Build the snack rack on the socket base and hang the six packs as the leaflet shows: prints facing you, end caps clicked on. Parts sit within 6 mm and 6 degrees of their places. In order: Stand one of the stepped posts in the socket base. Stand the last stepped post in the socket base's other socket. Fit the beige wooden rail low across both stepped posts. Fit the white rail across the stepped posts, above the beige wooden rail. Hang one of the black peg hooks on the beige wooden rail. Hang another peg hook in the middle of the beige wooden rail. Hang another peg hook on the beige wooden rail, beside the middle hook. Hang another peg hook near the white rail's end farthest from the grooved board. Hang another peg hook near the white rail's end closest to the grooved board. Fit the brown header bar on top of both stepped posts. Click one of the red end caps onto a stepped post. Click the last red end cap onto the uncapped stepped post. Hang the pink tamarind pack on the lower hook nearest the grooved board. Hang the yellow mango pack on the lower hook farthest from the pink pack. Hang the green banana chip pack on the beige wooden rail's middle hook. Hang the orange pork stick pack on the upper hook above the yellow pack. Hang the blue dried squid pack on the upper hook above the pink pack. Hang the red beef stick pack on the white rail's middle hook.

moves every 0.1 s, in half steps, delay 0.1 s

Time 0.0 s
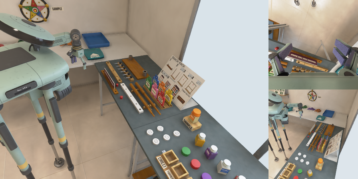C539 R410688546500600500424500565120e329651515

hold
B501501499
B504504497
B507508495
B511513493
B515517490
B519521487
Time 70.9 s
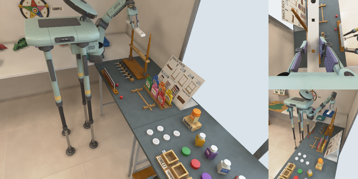C539 R517629635530585457408514464035e439644666

R518488508500494500500
hold
R500500500502498499500
hold
R502500499
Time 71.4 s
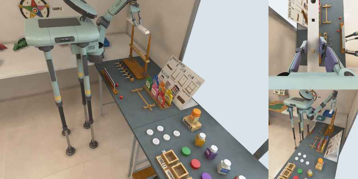C539 R521626637532586459410514458035e441641664

hold
hold
hold
R510498505
R523498511
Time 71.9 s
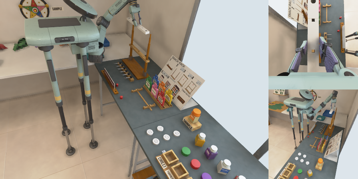C539 R521626637532586460410514458035e442641664

R533498515
R539498518
R536500517500500500500
R531504514
R518510508
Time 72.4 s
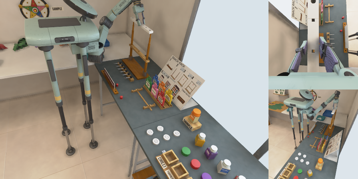C539 R530626641531586459410513458035e449639662

R508514504
R501516502
R498518501
R496520500
R495522498
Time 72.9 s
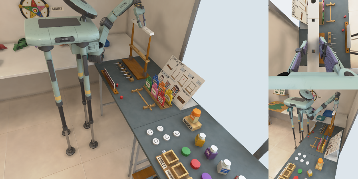C539 R532630641532586459410514458035e450642663

R495522498501500497500
R495520498502500495500e476514509
R497510499502502495500
hold
R500500500500500500500
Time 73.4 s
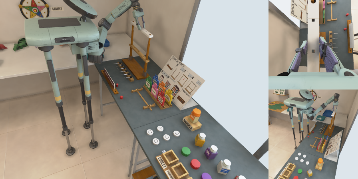C539 R531635641534585460410517459035e445645666

hold
hold
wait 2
R500502500
R500506500
R500510500
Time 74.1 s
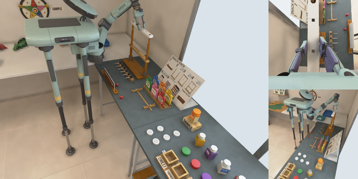C539 R531635641534585460410517459035e445645666

R500510500
R500510500
R500510500
R500508500
R500508500
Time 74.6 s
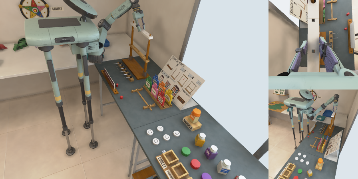C539 R531638641534585460410517459035e444647667

hold
hold
hold
R500500500498500505500
R501502502495500510500
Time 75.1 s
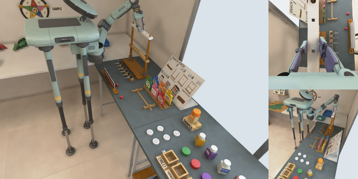C539 R531639641534585460410516459035e444648667

R503506503494500513500
R505510502494500513500
R507514502495500515500
R508520504495500515500
R505524502
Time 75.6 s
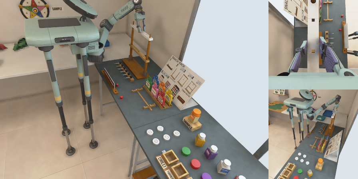C539 R532641642523587456409503458035e449647666

R500528500
R497528499
R497524499
R498520501
R498518501498500501500
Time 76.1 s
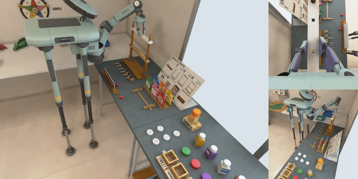C539 R532649642521587455409501458035e449651668

R498514501
R500512500
hold
hold
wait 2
R500502500500500500512
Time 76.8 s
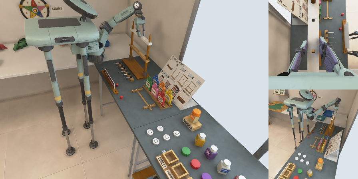C539 R532651642521586454409500458035e448654669

hold
hold
hold
hold
hold
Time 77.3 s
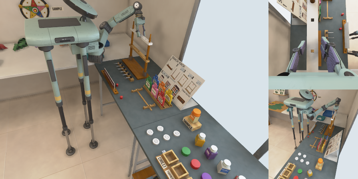C539 R532652642521586454409500458048e448654669

hold
R500486500
R500472500
R494468496503502497500
R486472492508504493488
R465484487514508486500
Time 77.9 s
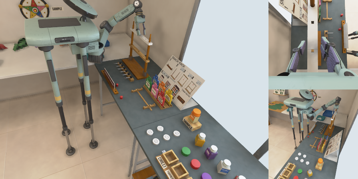C539 R532647641522587455409501459048e448651668

R444496482519512482500e437504508
R427512480523516481500e421518512
R417530484525518482500e415530512
R415546489525520487500e406530505
R416556493527522492500e398520495
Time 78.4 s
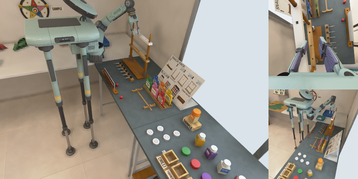C539 R517648637531590468407522471036e432654670

R416564493526526495500e392514485
R416570493526526497500e391514476
R417574495526526501500e401522475
R423574494524528502500e410524471
R428572495524528502500e416528469
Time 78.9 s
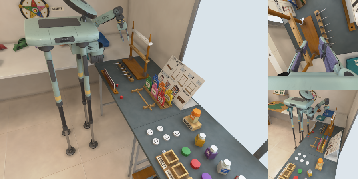C539 R495666635531594485405532499036e404659666

R430570494524528502500e418528464
R440560493520526503500e434522465
R457544493517522505500e457520477
R473528495512516504500
R487514499508510504500
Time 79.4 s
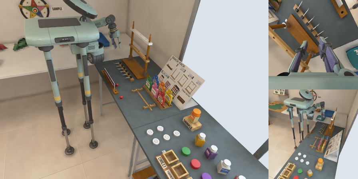C539 R478682633528596497408528528036e385667658

R496504500504506500500
hold
hold
B499500500
B492500500
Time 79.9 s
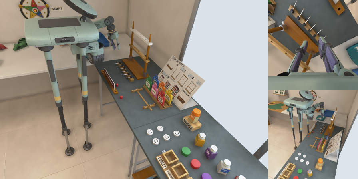C539 R476684633528596499410526534036e384668658

B479500500
B464501500
B452501500
B443501500
B439500499
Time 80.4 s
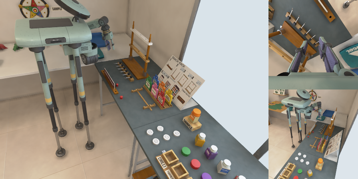C539 R464684628527596499409526533036e372668652

B439500499
B443501500
B451501500
B462501500
R503502501 B475500500
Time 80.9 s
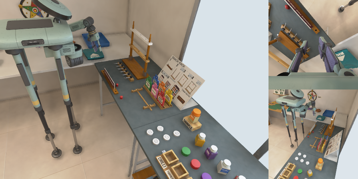C539 R434684614528596499410526534036e344668640

hold
hold
hold
hold
hold
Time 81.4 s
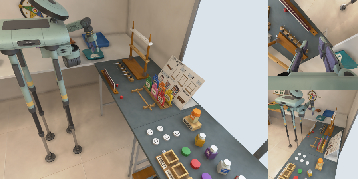C539 R431684613527596499409526534036e338669637

hold
hold
R508502504504502500500
R518506508508506499500
R539514520515512499500
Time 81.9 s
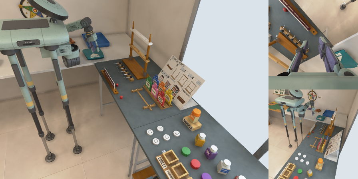C539 R432684613527596501410525535036e339668638

R556522530522516501500
R568530541525518499500e552486525
R576538549527522498500e550494526
R576544555528524496500
R570548557528526494500
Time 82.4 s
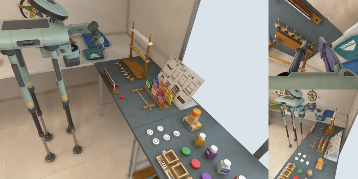C539 R448692623529595515417517554036e350666644

R561550556525528493500
R557552556524528491500
R552556555524528489500
R550558554523530487500
R545558552520530486500
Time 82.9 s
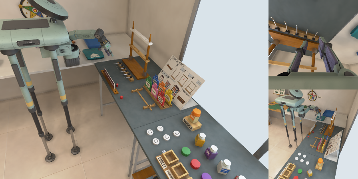C539 R464706638541588526435508576036e357676649

R542558549519528487500
R539554541517524487500
R532546535515522488500
R521532522512516491500
R513518512508510493500
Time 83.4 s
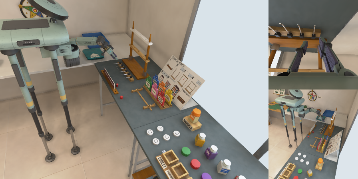C539 R474720649556579527455501589036e354692648

R506508504505506496500
R501504502
hold
R500500500
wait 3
R508512504
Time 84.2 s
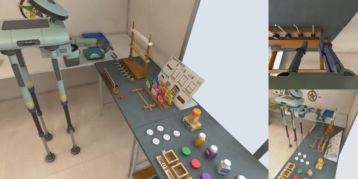C539 R475722650558577527458500591036e353695647

R515524507
R521530509
R521530511
R521526509499500498500
R518524508
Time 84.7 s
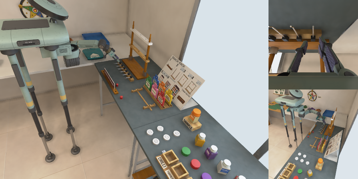C539 R479727651558577527458500591036e356698648

R513518506
R512516504
hold
hold
hold
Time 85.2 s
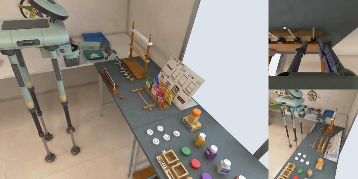C539 R483732653559577527458500591036e359700649

hold
R501500502
R501500502500500500464
hold
hold
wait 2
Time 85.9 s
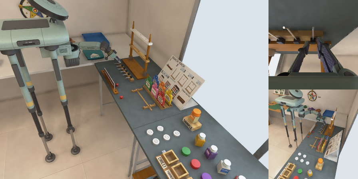C539 R483732653559576527458500591020e359700649

hold
hold
hold
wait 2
R500488500
R500476500
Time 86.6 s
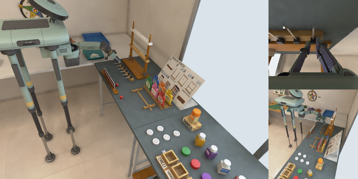C539 R483732653559576527458500591016e359700649

R500466500
R503462501e510484505
R512450504
R522440509
R535428515501500502500
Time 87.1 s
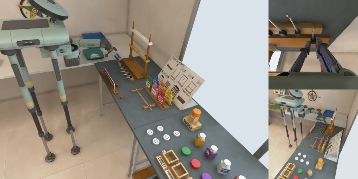C539 R484723654559576527458500591017e361695650

R547420517
R554414518
R554414520
R555416522502500499500
R558416523503498501500e572450503
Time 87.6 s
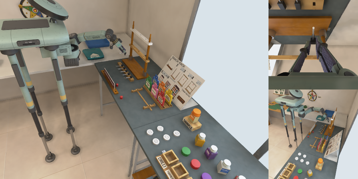C539 R496701658558577527458500591017e375681654

R560424523
R561430522
R558446523501500497500
R553466523
R539492518500500496500
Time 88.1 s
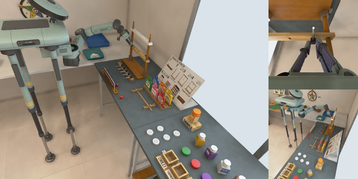C539 R510683663557578527458499591016e393669654

R526504512
R513508506
hold
hold
hold
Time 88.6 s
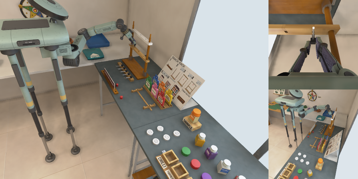C539 R518682667558577527458500591017e398668653

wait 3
R500502500
R498506501501500497500
R497508499500500496500
R497510499
R498510501
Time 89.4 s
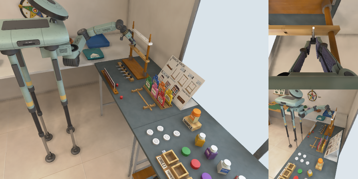C539 R517683667559576528458500591017e397670654

R499512503
R498510501
R500512500
R500516500
R501518502
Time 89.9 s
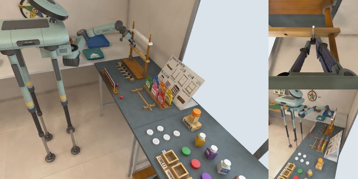C539 R517685666560575528458500591017e396671654

R503500501500500500500
hold
hold
hold
hold
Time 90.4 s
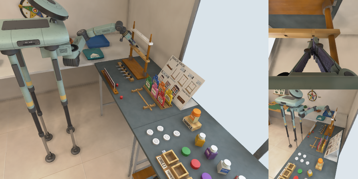C539 R517685667560575528458500591000e396671654

hold
hold
hold
hold
hold
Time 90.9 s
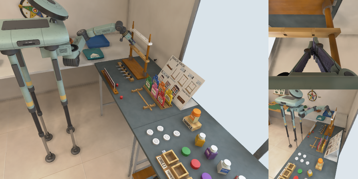C539 R517685667560575528458500591000e396671654

hold
hold
hold
hold
R503496501
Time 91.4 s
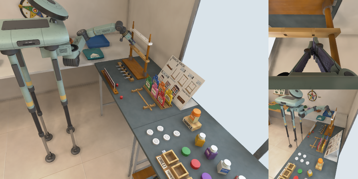C539 R517685667560575528458500591000e396671654

R503490501
R500486500
R498486501
hold
hold
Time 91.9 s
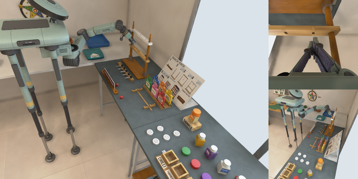C539 R517683667560575528458500591000e396670654

hold
R500500500
hold
hold
hold
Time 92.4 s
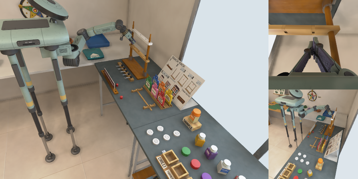C539 R517682667560575528458500591000e396670654

R493508494500500500536
R484516487
R471528479
R459538470501500502500
R445548461
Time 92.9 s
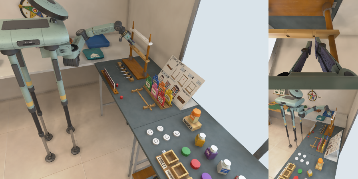C539 R514686664560575528458500591014e393671654

R438552455499500503500
R435556452
R437556451e444536497
R434560450
R437560451497502503500
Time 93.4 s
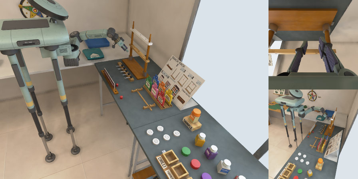C539 R498699652560575529457499590036e377679654

R440562452
R444564453499500503500
R455562459
R470554466499500503500
R488542479
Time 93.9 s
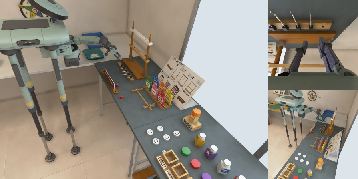C539 R484714641559576528458500591036e363688652

R498528490
R500516496
hold
hold
hold
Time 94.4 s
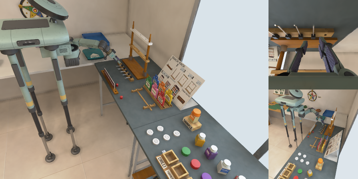C539 R481722637558577527458500591036e362691651

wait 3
R508512505
R516524509e516520503
R521532511
R522532513
R521528511
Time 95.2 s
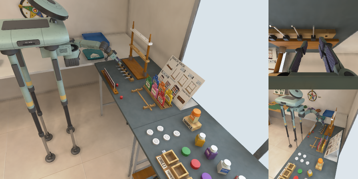C539 R484727639558577527458500591036e365694652

R518524508
R515518507
R512516504
hold
hold
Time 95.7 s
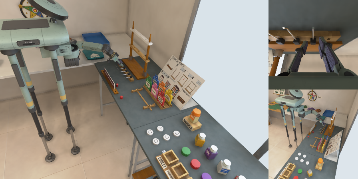C539 R489733641558577527458500591036e368697653

R500500500
hold
hold
R500500500500500500464
hold
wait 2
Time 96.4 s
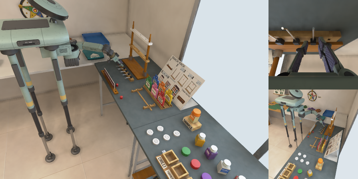C539 R489733641558577527458500591033e369697653

hold
hold
hold
hold
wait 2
R500488500
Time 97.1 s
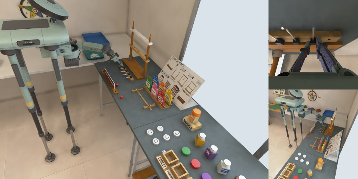C539 R489733641558577527458500591017e368697653

R500474500
R500464500
R503460503
R510450511
R520438518e519470506
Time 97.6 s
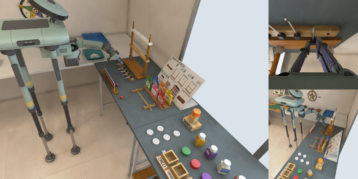C539 R489726641558577527458500591017e369693653

R529424527e529464510
R536416534
R542414538
R543412542
R544414543
